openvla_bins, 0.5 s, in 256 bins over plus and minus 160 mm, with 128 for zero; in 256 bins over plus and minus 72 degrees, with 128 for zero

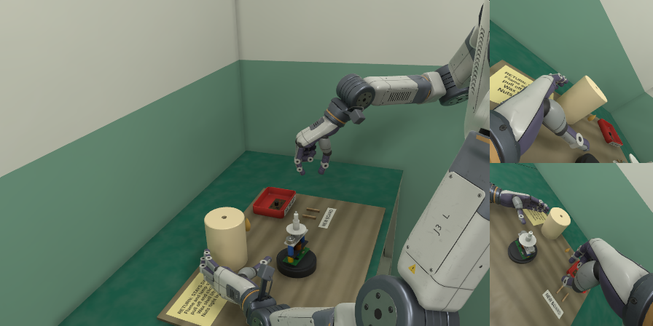R 172 18 1072, 6 90 43, -100 5 2, 19, tips 15 23 125, 15 70 125, 6 43 74, -10 40 66, -22 39 59. L -18 219 981, 16 -36 92, 99 5 -15, 96, tips 15 26 115, 21 -119 116, 4 -120 117, -13 -120 113, -28 -116 93. Base. Camera 696, -6 -90 -43

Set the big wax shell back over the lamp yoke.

128 128 128 128 128 128 50 128 128 128 128 128 128 128 128 128 128 128 128 128 128 128 106 114 139 133 125 122 255 128 128 128 128 128 128 128 128 128 128 128 128 128 128 128 128 128 128
